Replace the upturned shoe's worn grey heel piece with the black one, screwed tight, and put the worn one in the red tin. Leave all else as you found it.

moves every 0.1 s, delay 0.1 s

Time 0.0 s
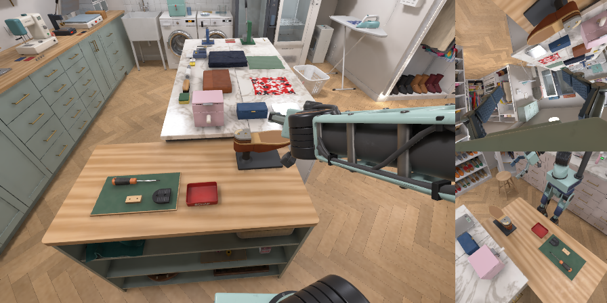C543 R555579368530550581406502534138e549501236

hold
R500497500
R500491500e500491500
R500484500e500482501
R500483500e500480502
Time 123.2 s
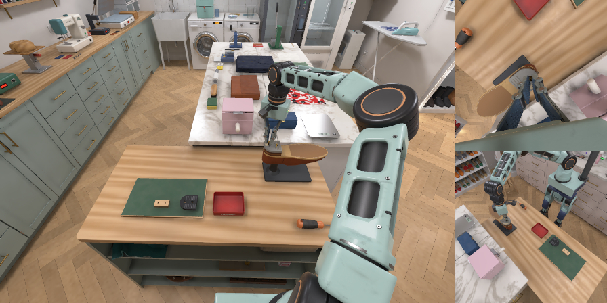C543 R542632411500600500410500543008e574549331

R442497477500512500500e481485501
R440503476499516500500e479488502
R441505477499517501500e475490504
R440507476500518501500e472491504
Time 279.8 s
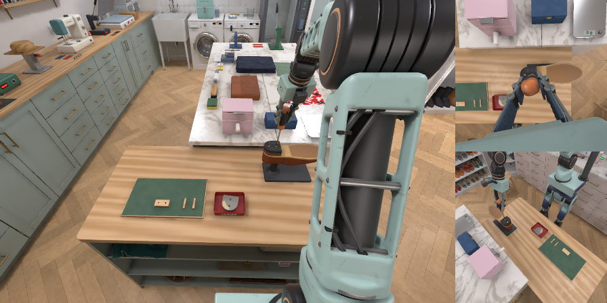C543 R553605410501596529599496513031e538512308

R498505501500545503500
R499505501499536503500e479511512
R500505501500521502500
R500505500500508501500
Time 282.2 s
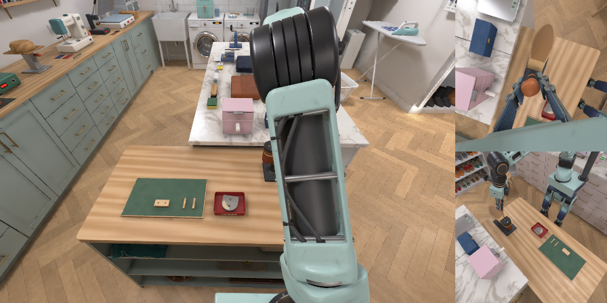C543 R552603410522597515554500416032e521519315

R500485472
R500490481
R500496492
hold
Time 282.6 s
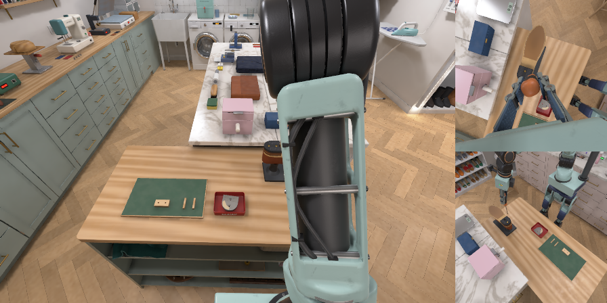C543 R552596400522596515555501416032e522511305

hold
hold
hold
B500503500
B500506500
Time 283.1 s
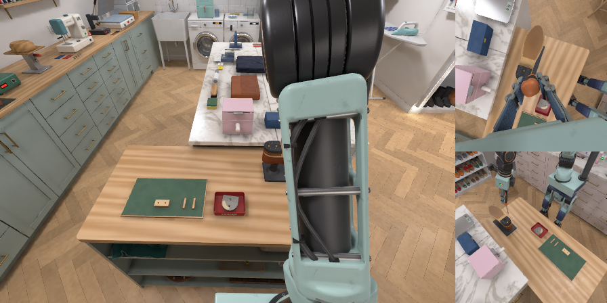C543 R552596399522596515555500416032e522511304

B500509500
B500512500
B500516500
B500518500
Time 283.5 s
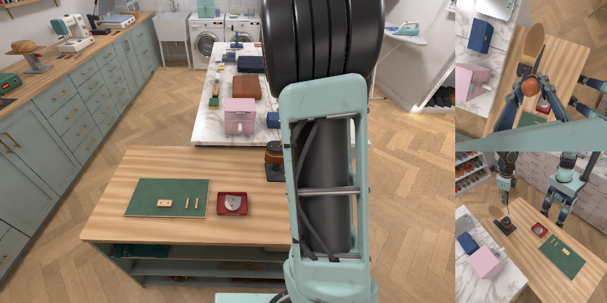C543 R552596399522596515555500416032e522511304

B500521500
B500524499
B500526499
B500528500
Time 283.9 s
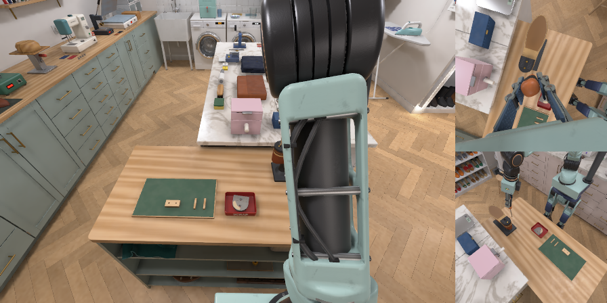C543 R552596399522596515555500416032e522511304

B500530500
B500532500
B500534500
B500535500
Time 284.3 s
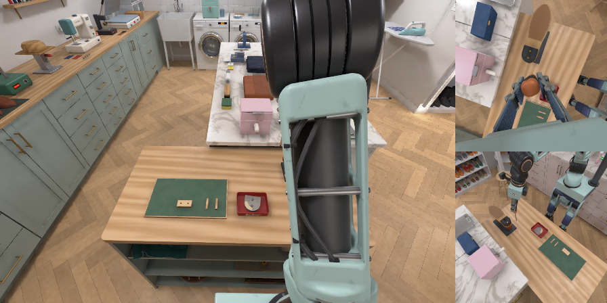C543 R552596399522596515555500416032e522511304

B500536499
B500537499
B500538500
B500538500
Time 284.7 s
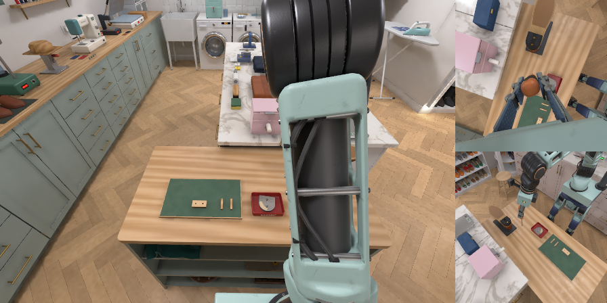C543 R552596399522596515555500416032e522511304

B500539500
B500539499
B500539499
B500538500
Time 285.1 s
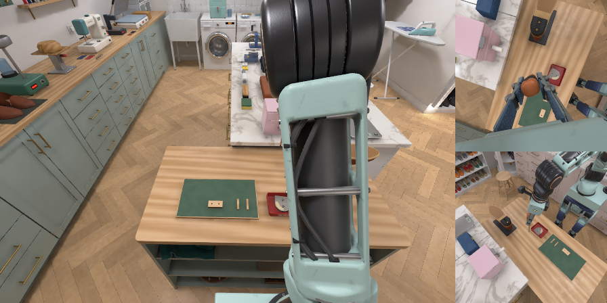C543 R552596399522596515555500416032e522511304

B500538500
B500536500
B500535500
B501533499
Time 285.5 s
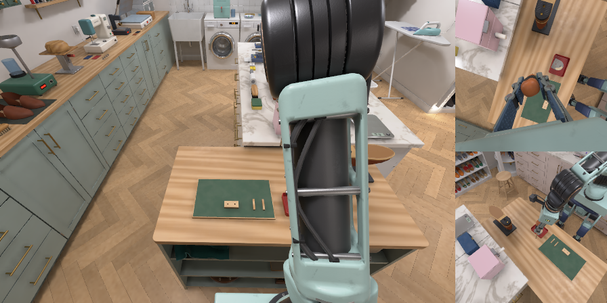C543 R552596399522596515555500416032e522511304

B501532499
B500531500
B499528500
B500525500
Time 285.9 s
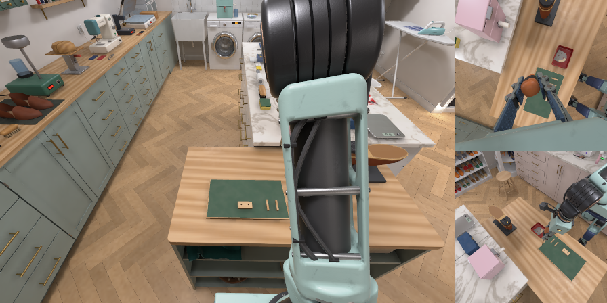C543 R552596399522596515555500416032e522511304

B500523500
R500500500 B500521500
B500518500
B500514500
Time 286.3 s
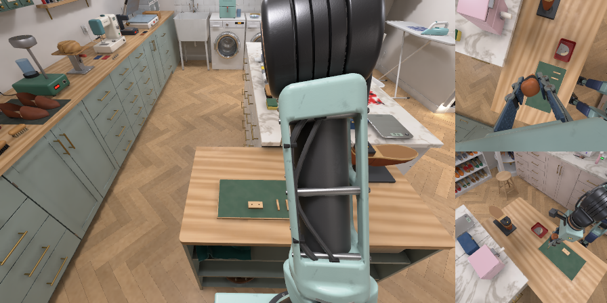C543 R552596399522596515555500416032e522511304

B500511499
B500509499
B500506500
hold
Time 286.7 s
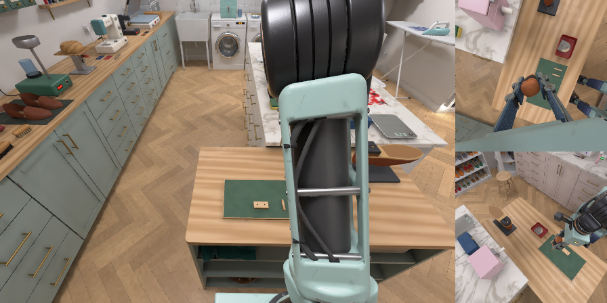C543 R552596399522596515555500416032e522511304

hold
hold
hold
hold
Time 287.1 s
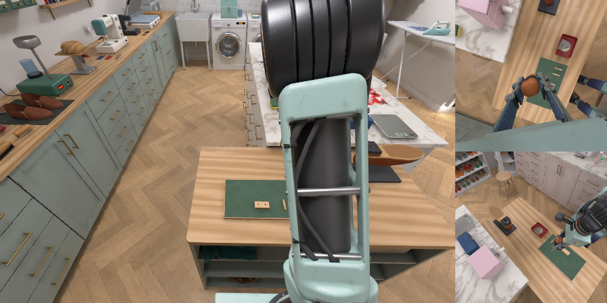C543 R552596399522596515555500416032e522511304

R500495500
R498491499
R489494496499497498500
R479503492497491494500
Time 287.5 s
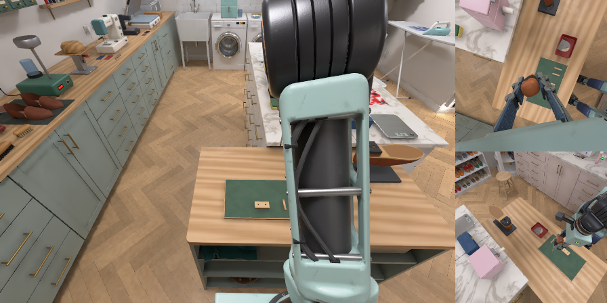C543 R552594399522596515555500416032e522511303

R471521490492479487500
R469538489486467480500
R472546490480461476500
R475545492477460476500
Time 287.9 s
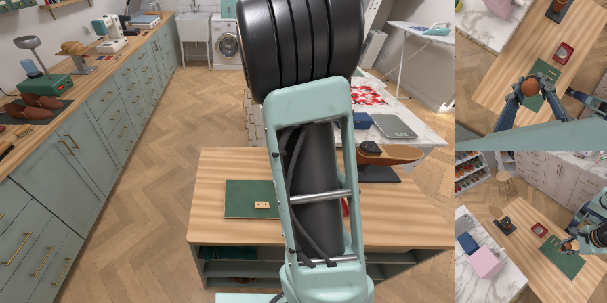C543 R541603395535593512575480437032e515512302

R479543493474462477500
R481544492472463478500
R481547493468464478500
R483547494466468478500
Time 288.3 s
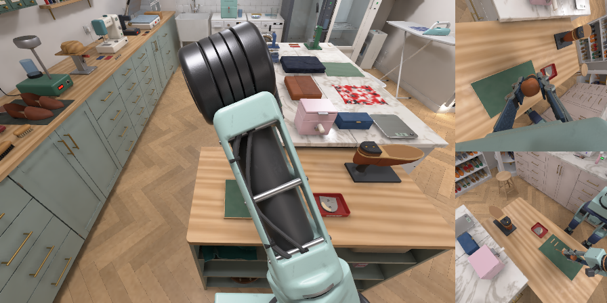C543 R531622391561579508579438503032e500523310

R485547496464471479500
R488548496462472480500
R489548496460475480500
R491546496460479481500
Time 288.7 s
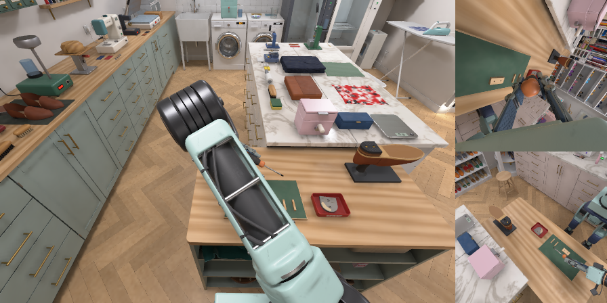C543 R525643389582557504540439568032e487546322

R493546497461482483500
R495546498464486485500
R497546499474491489500
R498547498482494493500
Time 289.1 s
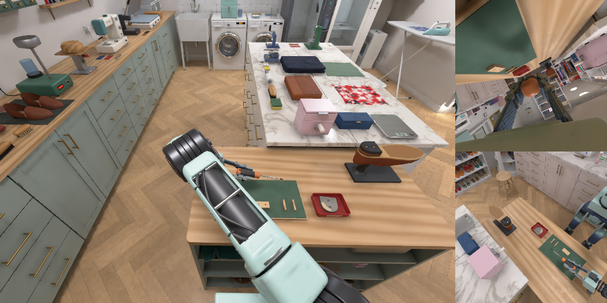C543 R521663388594534501505483598032e481578329

R499538499491497496500
R500526500
R501514500500499501500
R500507500
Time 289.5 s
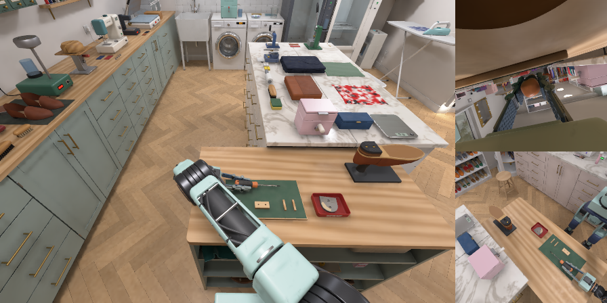C543 R521680387596527500500500600032e483601330

hold
R500501500500500500524
hold
hold
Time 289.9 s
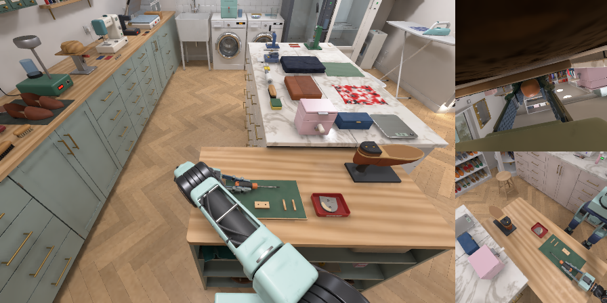C543 R521682387596527501499500600032e483602330

hold
hold
hold
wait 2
R500496500
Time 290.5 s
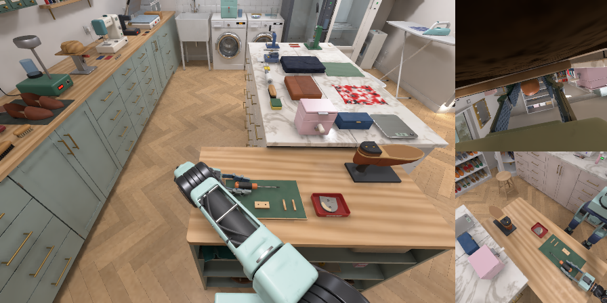C543 R521682387596527501498500600056e483602330

R500489500
R500472500
R500458499500501502500
R499452496500501506500
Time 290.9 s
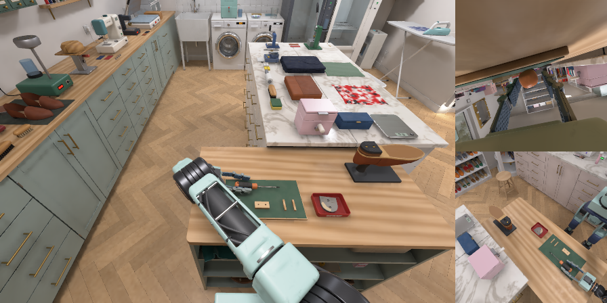C543 R521676387596527501498500600056e482595330

R499455492500500510500
R499457486500500513500
R500462479500501513500
R500468472500501512500
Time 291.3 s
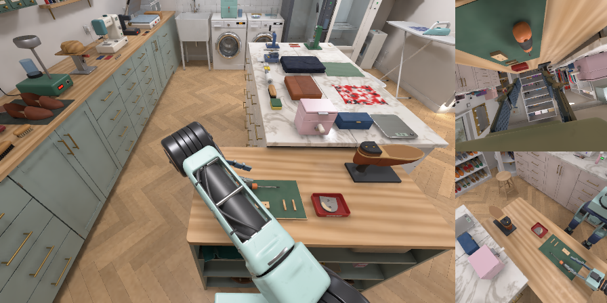C543 R521656384591540502498500600056e483564327

R499475468500501511500
R499485474499501507500
R500494483499501503500
R500500494
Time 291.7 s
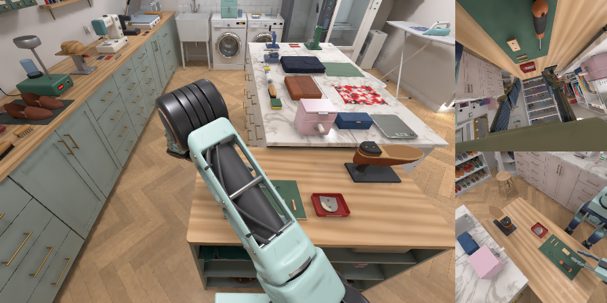C543 R521645372584554502498500600056e488541319

hold
R500500500
hold
hold
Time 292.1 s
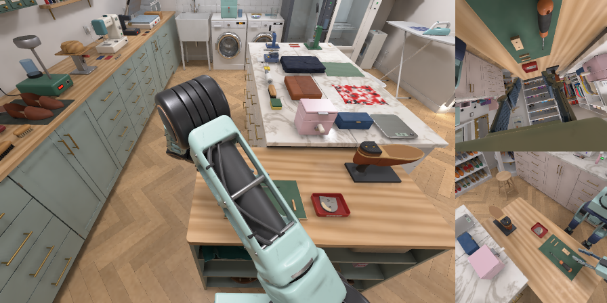C543 R521645370584555501499500600056e489540318

hold
hold
hold
hold
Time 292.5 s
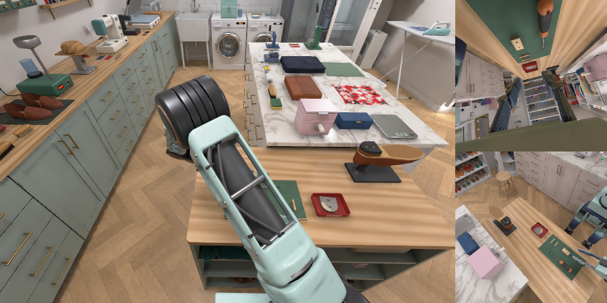C543 R521645370584555501499500600056e489540318

hold
hold
hold
hold
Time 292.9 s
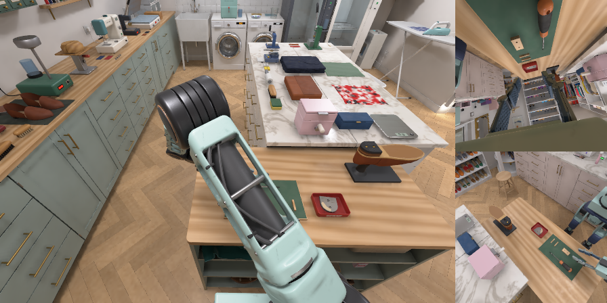C543 R521645370584555501499500600056e489540318

done
